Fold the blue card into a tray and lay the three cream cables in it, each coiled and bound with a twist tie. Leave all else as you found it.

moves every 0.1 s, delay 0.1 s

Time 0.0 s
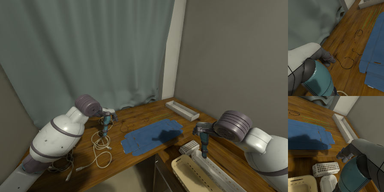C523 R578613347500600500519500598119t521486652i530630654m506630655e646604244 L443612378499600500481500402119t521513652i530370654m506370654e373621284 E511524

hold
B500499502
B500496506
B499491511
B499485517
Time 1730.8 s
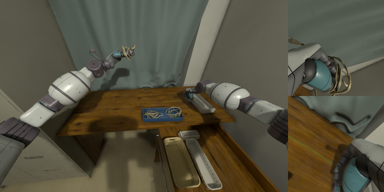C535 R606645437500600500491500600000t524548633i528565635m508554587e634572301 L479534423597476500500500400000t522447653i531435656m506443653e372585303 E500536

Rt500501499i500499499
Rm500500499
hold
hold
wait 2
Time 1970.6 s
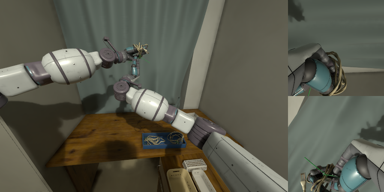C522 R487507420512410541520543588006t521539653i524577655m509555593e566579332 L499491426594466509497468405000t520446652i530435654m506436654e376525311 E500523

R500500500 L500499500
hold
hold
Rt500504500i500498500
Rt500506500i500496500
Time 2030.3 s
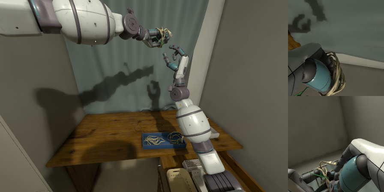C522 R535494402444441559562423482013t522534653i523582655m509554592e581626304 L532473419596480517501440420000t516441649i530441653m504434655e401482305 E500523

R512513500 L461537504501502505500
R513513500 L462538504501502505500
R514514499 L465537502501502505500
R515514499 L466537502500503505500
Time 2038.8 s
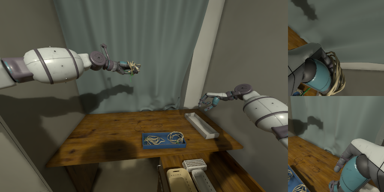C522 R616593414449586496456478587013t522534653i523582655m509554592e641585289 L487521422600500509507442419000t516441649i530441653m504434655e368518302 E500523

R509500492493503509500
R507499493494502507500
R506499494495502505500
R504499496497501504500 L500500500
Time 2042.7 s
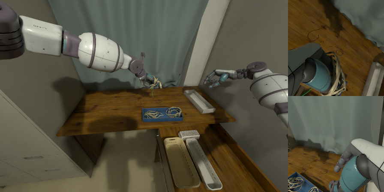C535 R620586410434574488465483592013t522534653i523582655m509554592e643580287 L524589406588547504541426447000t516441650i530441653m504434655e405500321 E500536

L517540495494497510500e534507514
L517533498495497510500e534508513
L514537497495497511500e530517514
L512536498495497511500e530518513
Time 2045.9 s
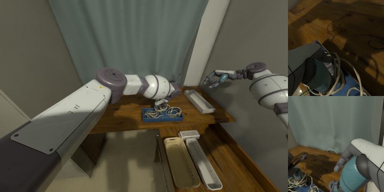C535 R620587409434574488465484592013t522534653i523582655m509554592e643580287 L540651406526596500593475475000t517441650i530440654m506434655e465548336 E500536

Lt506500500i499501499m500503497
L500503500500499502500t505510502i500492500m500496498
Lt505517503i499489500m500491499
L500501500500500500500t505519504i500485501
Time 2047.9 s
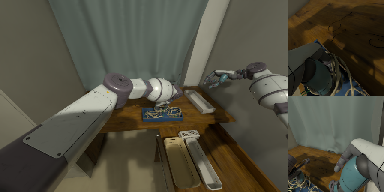C535 R620587410434574488465484592013t522534653i523582655m509554592e643580287 L540654406521598500595480476005t522453652i529424655m506430653e471553335 E500536

Lm498472504
Lt502538502i501495500m498471503
Lt503538502m498470504
Li501495500m498469503
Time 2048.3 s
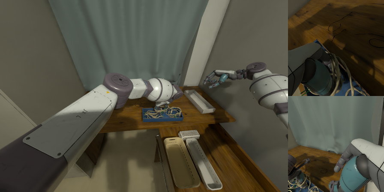C535 R620587410434574488465484592013t522534653i523582655m509554592e643580287 L540654406521598500595480476006t522453652i530424655m506429653e471553335 E500536

Lm498468504
Lm498468504
Lt503540503m498468504
L498497500t500514504i500501501m499492503
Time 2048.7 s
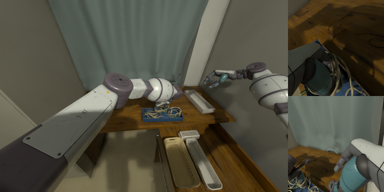C535 R620587410434574488465484592013t522534653i523582655m509554592e643580287 L540654406521598500595480476005t522452651i530425654m506428654e471553335 E500536

L498493500t500504502i500502500m500498501e493499501
L497489500t501496499i500506498m500501499e491499502
L497488500t501491497i500509497m500503499e491500502
L498488500t501496499i500504499e492499501
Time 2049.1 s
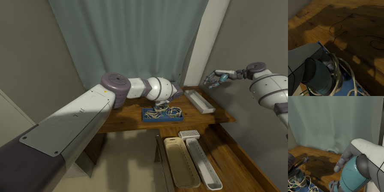C535 R620587409434574488465484592013t522534653i523582655m509554592e643580287 L539651406521598500595480476000t522448651i529429653m506430653e469553335 E500536

L498488500t500501501i500501500m500500501e492500501
L498489500t500503501e492500501
L498489500t500503501i500499500e492501501
L498491500t500504501e494501501
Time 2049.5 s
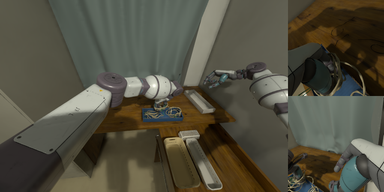C535 R620587410434574488465484592013t522534653i523582655m509554592e643580287 L538647406521598500595480476000t522447651i529430654m506432653e465553336 E500536

hold
Lt499505502i500499501m499498501
hold
Li500498501
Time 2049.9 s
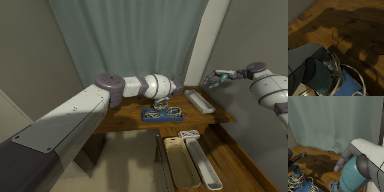C535 R620587409434574488465484592013t522534653i523582655m509554592e643580287 L538645406521598500595480476000t522449652i529430654m506431654e464553336 E500536

Lt500503501i501499500m500499500
hold
L500498500
Lm500499501
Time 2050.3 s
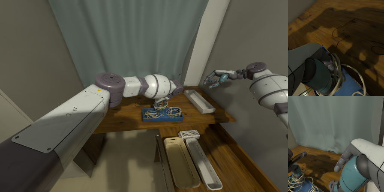C535 R620587409434574488465484592013t522534653i523582655m509554592e643580287 L538645406521598500595480476000t522450652i530430654m506432654e464553336 E500536

hold
hold
hold
L501503499t500501500i500501500
L502507499500500501500t500494498i500505499m500502499e502510498
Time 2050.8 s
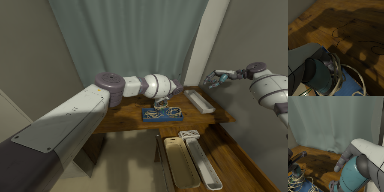C535 R620587409434574488465484592013t522534653i523582655m509554592e643580287 L538644406521598500595480476000t522450652i530430654m506432654e464553336 E500536

L502509498t501486495i499510497m500505498e503515498
L502509499500500501500t502481492i499513495m500506497e503514498
L502508499500500501500m500505498e504512498
L502510498500500501500i500512495m500504498e505513498
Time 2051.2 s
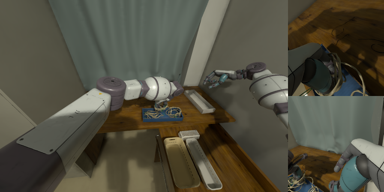C535 R620587410434574488465484592013t522534653i523582655m509554592e643580287 L539647406520598500595481476000t521445651i529432654m506435653e465558336 E500536

L503508499501500502500e505513498
L503508499501500503500e508512497
L503508499500501505500e513511496
L502505500500501507500e518509495
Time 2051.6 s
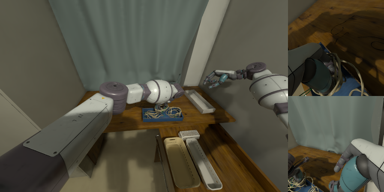C535 R620587410434574488465484592013t522534653i523582655m509554592e643580287 L540651405518598500595483476000t521445651i530433654m506436652e467563335 E500536

L501504499500502511500e524512493
L500503499500502514500e529514491
L500502499500503516500e533514488
L500502499500503516500
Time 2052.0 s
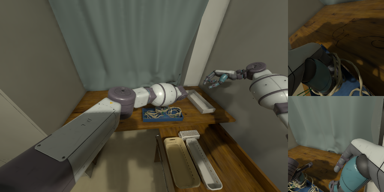C535 R620587409434574488465484592013t522534653i523582655m509554592e643580287 L539653405503600499596497473000t521445651i530433654m506436652e476568332 E500536

L500501500501502510500e522508491
L500501500501500504500
L499500500
hold
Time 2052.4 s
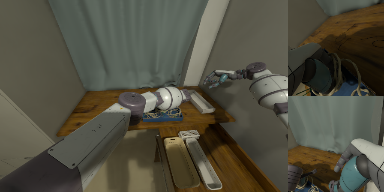C535 R620587410434574488465484592013t521534653i523582655m509554592e643580287 L539654405488599500595511471000t521445651i530433654m506436652e485571328 E500536

hold
hold
hold
hold
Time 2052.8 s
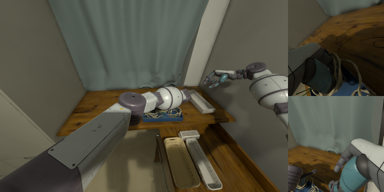C535 R620587410434574488465484592013t522534653i523582655m509554592e643580287 L539653405488599500595511471000t521445651i530433654m506436652e486571328 E500536

hold
L500499500500499493500e482503505
L500498500500498485500
L499498501499496481500
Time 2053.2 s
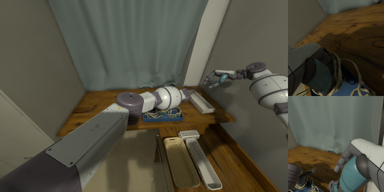C535 R620587410434574488465484592013t522534653i523582655m509554592e643580287 L539653405494600500596506472000t521445651i530433654m506436652e483572329 E500536

L499498501499496481500
L500498501499496481500
L501498501500497481500
L501498501500497481500
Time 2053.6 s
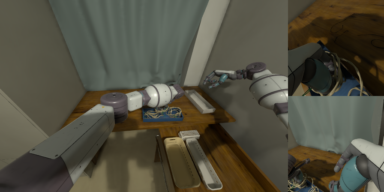C535 R620587410434574488465484592013t522534653i523582655m509554592e643580287 L540653405518598500596483476000t521445651i530433654m506436652e467574332 E500536

L500499500500497482500
L500499500499497488500
hold
L501500500
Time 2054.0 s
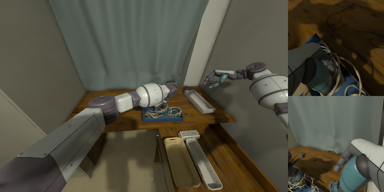C535 R620587410434574488465484592013t522534653i523582655m509554592e644580287 L542652405540592501590461481000t521445651i530433654m506436652e454578333 E500536

hold
hold
hold
hold
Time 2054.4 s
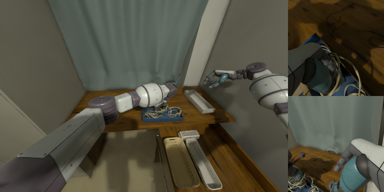C535 R620587410434574488465484592013t522534653i523582655m509554592e643580287 L542652405540592500590461481000t521445651i530433654m506436652e453578333 E500536

hold
hold
R486510498499503504500t500498500i500502500
R472519496498506508500t500495500i499505500
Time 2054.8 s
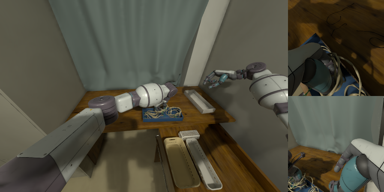C535 R620587410434574488465483592013t521534653i523582655m509554592e643580287 L542652405540592500590461481000t521445651i530433654m506436652e453578333 E500536

R465525494498508509500t500491500i499509500
R465522494498508510500t500489501i499511500
R465523494498508510500i499508500e504525475
R465525494498508510500t500495500 Le498497501
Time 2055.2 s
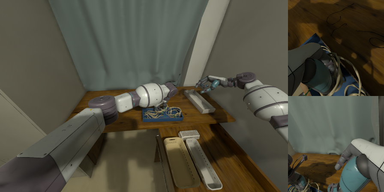C535 R605596408424565494478483596028t521525653i522592655m509554592e645591278 L542652405540592500590461481000t521445651i530433654m506436652e453578333 E500536

R465524494498508510500
R465524494497508510500
R465524494497508510500
R465524494498508510500
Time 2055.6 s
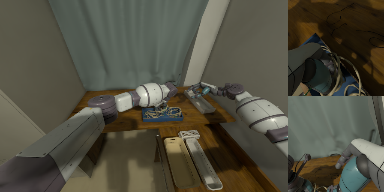C535 R590606406416554501491484598032t521521653i521594655m509554592e645600269 L542652405540592500590460481000t521445651i530433654m506436652e453577333 E500536

R465524494498508510500
R465524494498508509500e494519484
R465524495498508509500e494517485
R465523494498508509500
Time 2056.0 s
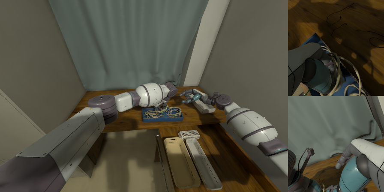C535 R577614404410543508503487599032t521521653i521594655m509554592e643609262 L542652405540592500590461481000t521445651i530433654m506436652e453577333 E500536

R464525494497508510500
R467522495498507509500
R479514496499505506500
R492505498
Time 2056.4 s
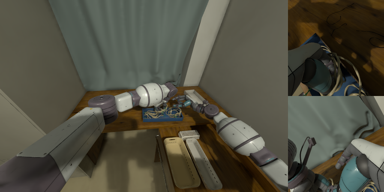C535 R562624402407532517515491598032t521521653i521594655m509554592e639617257 L542652405540592500590461481000t521445651i530433654m506436652e453577333 E500536

hold
hold
hold
hold
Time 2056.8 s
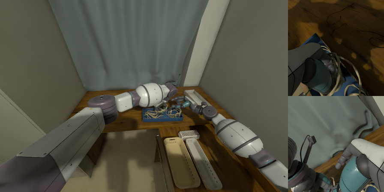C535 R560625402406530519517492598032t521521653i521594655m509554593e639618256 L542652405540592500590461481000t521445651i530433654m506436652e453577333 E500536

R500500501
R501501501
hold
hold
hold
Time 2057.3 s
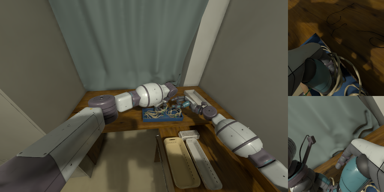C535 R561625402406530519517492598032t521521653i521594655m509554592e638618257 L542652405540592500590461481000t521445651i530433654m506436652e453577333 E500536

R492503502
R485505504
R481507505
R482506505
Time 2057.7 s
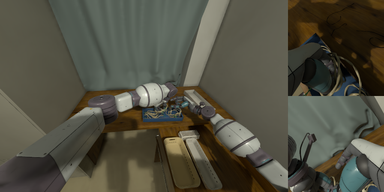C535 R558626403406530519517492598032t521521653i521594655m509554593e637619258 L541652405540592500590461481000t521445651i530433654m506436652e453577333 E500536

R482506504
R482506504
R482507504e495501509
R483506504
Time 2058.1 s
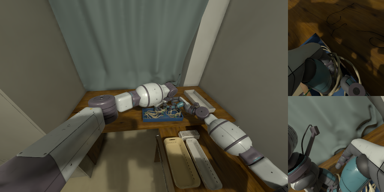C535 R551628405406530519517492598032t521521653i521594655m509554593e634621261 L542652405540592500590461481000t521445651i530433654m506436652e453577333 E500536

R489504503
hold
hold
hold
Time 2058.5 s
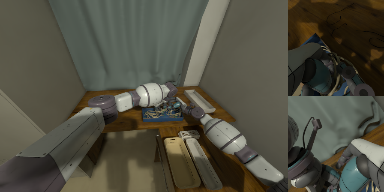C535 R545630406406530519517492598032t521521653i521594655m509554592e632621263 L542652405540592500590461481000t521445651i530433654m506436652e453577333 E500536

hold
R501504499t500502500i500498500 L499498500
R503508499t500506500i500495500 L498496500
R504510499t500502500i500498500 L498495500
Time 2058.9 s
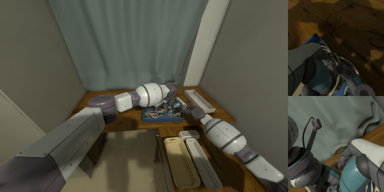C535 R545630406406530519517491598032t521521653i521594655m509554593e632622263 L542652405540592500590461481000t521445651i530433654m506436652e453577333 E500536

R504510499 L499496500
R503509499 L499496500
R503510499 L498496500
R503510499 L498495500
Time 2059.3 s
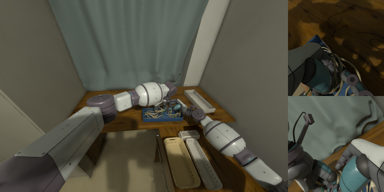C535 R547635406406530519517491598029t521524653i522592655m509554593e630624261 L541650405540592500590461481000t521445651i530433654m506436652e452577333 E500536

R503510499 L498495500
hold
R501502500
hold
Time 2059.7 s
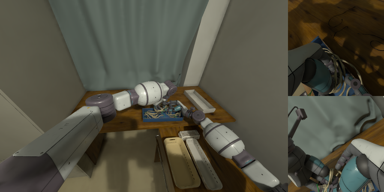C535 R548638405406530519517492598029t522524653i522592655m509554593e629627260 L540648405540592501590461481000t521445651i530433654m506436652e451576334 E500536

hold
hold
R509494498t499500500
R518489496
R523486495
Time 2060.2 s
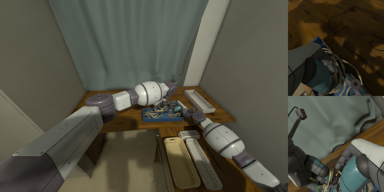C535 R549638405406530519517492598029t522524653i522592655m509554593e629626260 L540648405540592500590461481000t521445651i530433654m506436652e451576333 E500536

R522487495 L501500500500500501500
R521488497 L501501500500500504500t502491497i499508497m500499500
R521490498e510492496 L502502500500500507500t501503500i499500499m500494501
R521493499 L503503500500500510500t500512502i500495501m500491502
